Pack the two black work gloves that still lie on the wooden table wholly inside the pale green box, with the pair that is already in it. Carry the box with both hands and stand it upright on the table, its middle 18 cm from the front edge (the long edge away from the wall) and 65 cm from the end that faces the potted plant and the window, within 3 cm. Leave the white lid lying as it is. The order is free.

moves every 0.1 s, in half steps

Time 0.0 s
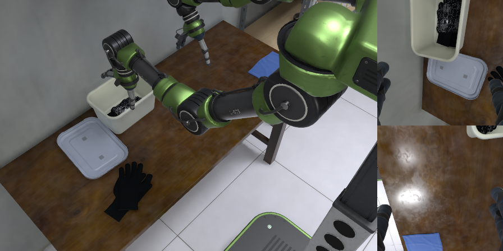C551 R501744535501600500427501568126t500425646i512574647m488574647e553649503 L435744483465588533564548440126t500575645i512426647m488426647e506694416

R508496497t500501500i500499500m500499500 L503498498t500499500i500501500m500501500
R505496496501502502500t500509500i500491500m500491500 L502498499502498499500t500491500i500509500m500509500
R500496497500506503500t500512500i500488500m500488500 L498496501503494498500t500488500i500512500m500512500
R492494499501514507500t500511500i500489500m500489500 L495496504508486497500t500489500i500511500m500511500
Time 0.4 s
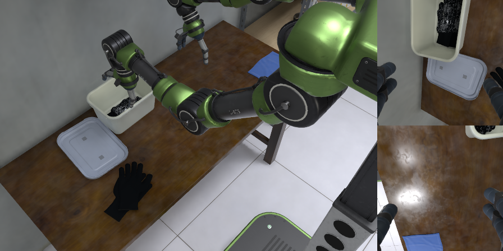C551 R500744535500600500428500570111t500435646i512563647m488563647e553650503 L434744483465588533566548442112t500565646i512436647m488436647e506694416

R480494500500524510500t500510499i500490499m500490499 L489494506511480494500t500489500i500511500m500511500
R470492503501532514500t500511500i500489500m500489500 L486494508514470492500t500489500i500511500m500511500
R462492504502540516500t500511500i500489500m500489500e522560496 L482492509517464489500t500489500i500511500m500511500
R457490506502544519500t500512500i500488500m500488500e520552497 L480492510519460488500t500489500i500511500m500511500
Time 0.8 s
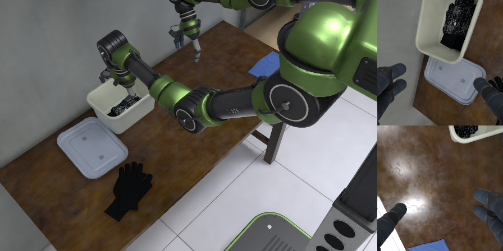C551 R494743536493600501442495581086t500448646i512551647m488551647e554654504 L432743485464587534576549457086t500552646i512449647m488449647e504693416

R455490504502546519500t500511500i500489500m500489500e520544497 L479490509519458485500t500489500i500511500m500511500
R454490506502548522500t500511500i500489500m500489500e514532499 L480488510519458485500t500489500i500511500m500511500
R454488506502548522500t500511500i500488500m500488500e513530500 L480486510519456485500t500489500i500511500m500511500
R455488504499548521500t500512500i500488500m500488500e513530497 L481486508519456485500t500489500i500512500m500512500
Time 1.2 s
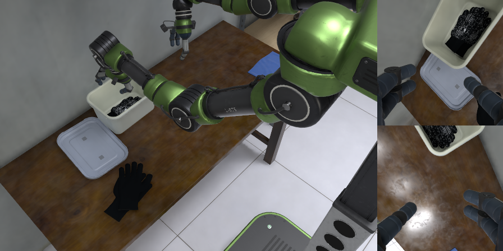C551 R485742538483598506466489594058t500462646i512537647m488537647e557662503 L428742487463586534588545482060t500539646i512462647m488462647e501690416

R455488504499548521500t500504499i500497499m500497499e512530496 L481486508519456482500t500497499i500502499m500502499
R455488504499548521500t500512497i500491498m500491498 L480486510519458482500t500489498i500509499m500509499
R455488504500546523500t500503500i500498500m500498500 L480486510519458482500t500498500i500502500m500502500
R455486504500546523500t500510498i500492499m500492499 L482486509518458484500t500490498i500508499m500508499
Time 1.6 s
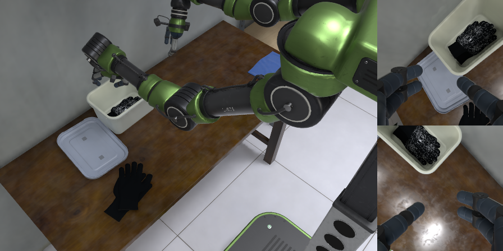C551 R478741539475596510490487599042t500471644i512530646m488530646e560668501 L425740488463587534593538505045t500531645i512469646m488469646e498689415

R457486503497546522500t500499501i500501501m500501501 L482486509519456482500t500500501i500500501m500500501
R458484502497546522500t500498501i500501501m500501501 L482486509519458482500t500493499i500505499m500505499
R461484502497546522500i500502501m500502501 L482484509519458482500t500503501i500499500m500499500
R463486501498546524500 L479484509519458482500i500499500m500499500
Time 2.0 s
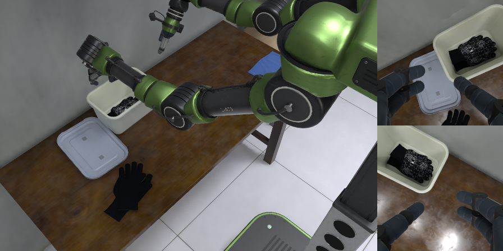C551 R469739540467593517521489597043t500470645i512530647m488530647e563675499 L421738490464587534591525533039t500528645i512472646m488472646e496687414

R463484501498546524500t500499500 L481484508518458481500
R464484500497546525500 L482486509518458481500
R466482499497546525500 L482486509518458481500
R469480499497546525500 L482486509518458481500
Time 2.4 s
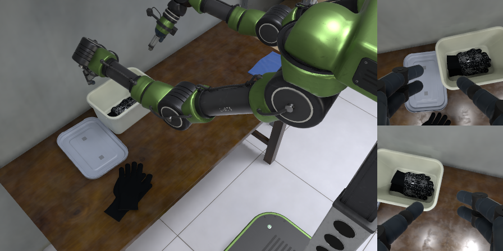C551 R463736541460588526546495589043t500469645i512530647m488530647e565681495 L417736492465588534582511556044t500531645i512470646m488470646e494686414

R470480498497544525500 L482484509518460481500
R474482500497538522500 L483484508516464482500
R479486499498532520500 L487486505515470486500
R486490498499524516500 L492490503510478490500
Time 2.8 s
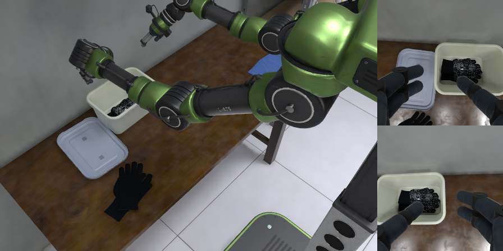C551 R458734541457584532562502578044t500469645i512530647m488530647e568686491 L414734493467588534571499570044t500531645i512470646m488470646e493685413

R493492498 L497494502506486495500
R499496498501508507500 L500496500503492498500
R502496499
hold
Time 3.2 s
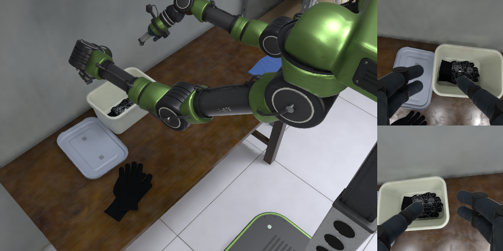C551 R457733541455582535567505574044t500469645i512530647m488530647e569688489 L413734494467588534566495575044t500531645i512470646m488470646e493685413

R504496499500500500500
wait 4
L507496499
R506496498 L507494499
hold
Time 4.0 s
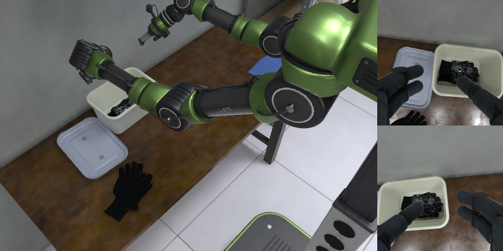C551 R457733541455582535567505574044t500469645i512530647m488530647e569688489 L414733494467588535566495575044t500531645i512470646m488470646e493686413

hold
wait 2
R504500499 L504500499
R504508499e495504504 L504508499e495502504
R504520499e495516504 L504520499e495516504
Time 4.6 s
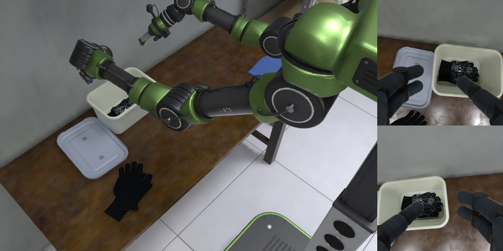C551 R457733541455582535567505574044t500469645i512530647m488530647e569689489 L414734494467588535566495575044t500531645i512470646m488470646e493686413

R504534499e495532504 L504534499e495532504
R504548499e495542504 L503548498e495542504
R502560499e495546504 L503560498e495546504
R502564499e495548504 L503562498e495548504
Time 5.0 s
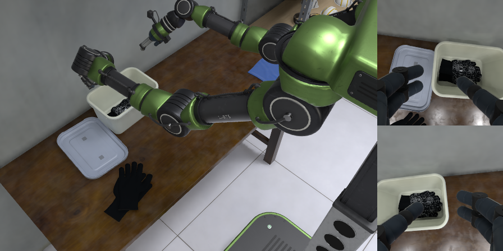C551 R457741541455582535567505574044t500469645i512530647m488530647e569696489 L414741493467588535566495575044t500531645i512470646m488470646e493693412

R502562499e495548504 L504562499e495548504
R504554499e495550504 L504554499e495548504
R504552499e495550504 L504552499e495548504
R504552499e495550504 L504552499e495548504
